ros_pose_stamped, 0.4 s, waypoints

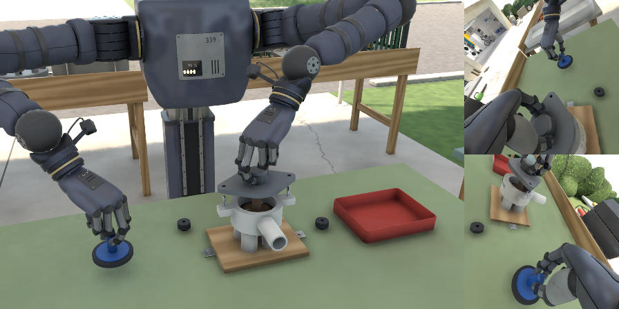R 520 -268 88, 0 0 -100, 61 79 0, 9, tips 16 34 124, 24 59 125, 6 58 126, -10 40 63, -21 39 57. L 507 18 168, 0 0 -100, -52 85 0, 32, tips 15 -22 125, 24 -68 126, 6 -69 125, -10 -40 61, -21 -39 55. Base. Camera 1221 -242 558, -87 26 -42, 28 96 0
right_pose: {position: {x: 0.5196, y: -0.2678, z: 0.0876}, orientation: {x: 0.322, y: 0.947, z: 0.001, w: 0.001}}
right_gripper: {position: 0.0094}
right_thumb: {thumb_x: 0.0158, thumb_y: 0.0341, thumb_z: 0.1242}
right_index: {index_x: 0.0240, index_y: 0.0593, index_z: 0.1252}
right_middle: {middle_x: 0.0059, middle_y: 0.0578, middle_z: 0.1256}
right_ring: {ring_x: -0.0096, ring_y: 0.0401, ring_z: 0.0631}
right_little: {little_x: -0.0206, little_y: 0.0389, little_z: 0.0571}
left_pose: {position: {x: 0.5075, y: 0.0176, z: 0.1684}, orientation: {x: 0.272, y: -0.962, z: 0.002, w: 0.001}}
left_gripper: {position: 0.0316}
left_thumb: {thumb_x: 0.0149, thumb_y: -0.0220, thumb_z: 0.1245}
left_index: {index_x: 0.0243, index_y: -0.0681, index_z: 0.1260}
left_middle: {middle_x: 0.0065, middle_y: -0.0691, middle_z: 0.1253}
left_ring: {ring_x: -0.0099, ring_y: -0.0399, ring_z: 0.0611}
left_little: {little_x: -0.0209, little_y: -0.0394, little_z: 0.0551}
base: {forward: 0.0000, left: 0.0000, turn_left: 0.000}

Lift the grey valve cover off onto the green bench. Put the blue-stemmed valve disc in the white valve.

right_pose: {position: {x: 0.5052, y: -0.2118, z: 0.1510}, orientation: {x: 0.278, y: 0.960, z: 0.001, w: 0.002}}
right_gripper: {position: 0.0000}
right_thumb: {thumb_x: 0.0171, thumb_y: 0.0504, thumb_z: 0.1187}
right_index: {index_x: 0.0224, index_y: 0.0518, index_z: 0.1224}
right_middle: {middle_x: 0.0059, middle_y: 0.0479, middle_z: 0.1217}
right_ring: {ring_x: -0.0096, ring_y: 0.0402, ring_z: 0.0595}
right_little: {little_x: -0.0203, little_y: 0.0391, little_z: 0.0545}
left_pose: {position: {x: 0.4480, y: 0.0163, z: 0.1973}, orientation: {x: 0.272, y: -0.962, z: 0.001, w: 0.001}}
left_gripper: {position: 0.0167}
left_thumb: {thumb_x: 0.0170, thumb_y: -0.0461, thumb_z: 0.1184}
left_index: {index_x: 0.0221, index_y: -0.0547, index_z: 0.1226}
left_middle: {middle_x: 0.0062, middle_y: -0.0575, middle_z: 0.1213}
left_ring: {ring_x: -0.0099, ring_y: -0.0409, ring_z: 0.0577}
left_little: {little_x: -0.0209, little_y: -0.0398, little_z: 0.0534}
base: {forward: -0.0002, left: 0.0000, turn_left: 0.000}
